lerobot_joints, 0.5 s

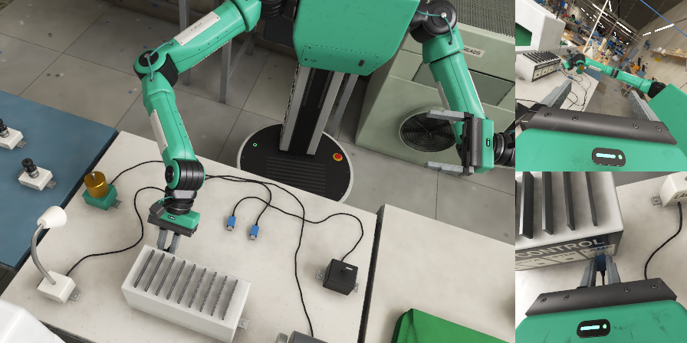R joints 62 47 -63 78 -136 63 46, 794 -407 60, 60 -14 -79, -22 -98 0, 19. L joints 49 30 -13 98 -61 80 -21, 585 151 375, -6 -100 -8, -94 3 35, 110. Torso joints 588. Camera 1196 -248 993, -59 4 -80, -9 99 11
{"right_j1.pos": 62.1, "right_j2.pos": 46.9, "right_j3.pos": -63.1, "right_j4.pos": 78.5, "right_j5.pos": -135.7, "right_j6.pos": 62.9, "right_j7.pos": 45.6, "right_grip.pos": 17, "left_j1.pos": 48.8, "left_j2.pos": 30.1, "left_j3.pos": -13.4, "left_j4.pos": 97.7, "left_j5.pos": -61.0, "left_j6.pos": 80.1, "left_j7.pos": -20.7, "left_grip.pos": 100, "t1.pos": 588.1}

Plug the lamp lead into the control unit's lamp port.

{"right_j1.pos": 62.9, "right_j2.pos": 44.9, "right_j3.pos": -63.1, "right_j4.pos": 74.2, "right_j5.pos": -135.7, "right_j6.pos": 61.3, "right_j7.pos": 43.6, "right_grip.pos": 0, "left_j1.pos": 49.0, "left_j2.pos": 29.9, "left_j3.pos": -13.6, "left_j4.pos": 97.0, "left_j5.pos": -61.1, "left_j6.pos": 80.3, "left_j7.pos": -21.0, "left_grip.pos": 100, "t1.pos": 588.1}
